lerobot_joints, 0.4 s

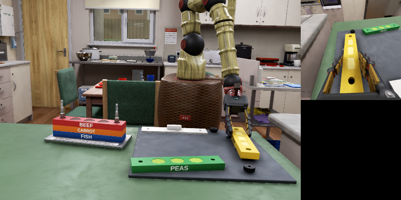R joints -37 -15 96 79 41 -41 165, 542 243 51, 83 10 -54, 11 -99 -1, 55. Torso joints 257. Base. Camera 1574 144 363, -95 -23 -20, -24 97 3
{"j1.pos": -37.3, "j2.pos": -15.1, "j3.pos": 96.2, "j4.pos": 78.7, "j5.pos": 40.6, "j6.pos": -40.8, "j7.pos": 165.4, "grip.pos": 42, "t1.pos": 256.8, "forward.pos": 0.0, "left.pos": 0.0, "turn_left.pos": 0.0}

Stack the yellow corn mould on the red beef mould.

{"j1.pos": -37.0, "j2.pos": -19.2, "j3.pos": 92.6, "j4.pos": 84.0, "j5.pos": 43.8, "j6.pos": -39.0, "j7.pos": 162.2, "grip.pos": 33, "t1.pos": 256.8, "forward.pos": 0.0, "left.pos": 0.1, "turn_left.pos": 0.0}
